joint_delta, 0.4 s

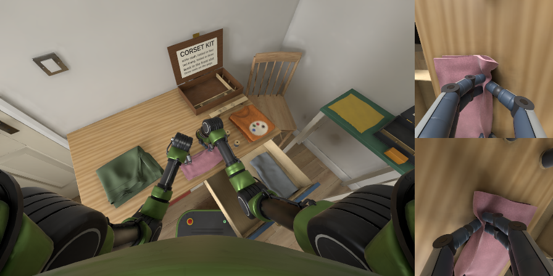R joints -25 13 85 16 -77 141, 508 -9 820, -10 -21 -97, -44 -87 23, 2, tips 0 -13 145, 12 6 147, -12 6 147. L joints -19 -4 106 -18 -82 -137, 431 111 821, -21 -10 -97, 89 40 -23, 0, tips 0 11 145, 12 -5 147, -12 -7 147. Torso joints 658. Base. Head 0 60. Camera 98 0 1647, 50 0 -87, 0 -100 0

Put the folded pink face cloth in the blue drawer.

R500492536498473507498t500526486i500480489m500479489 L491496529497472500499t500475486i500520489m500522489 B500500500 E501500
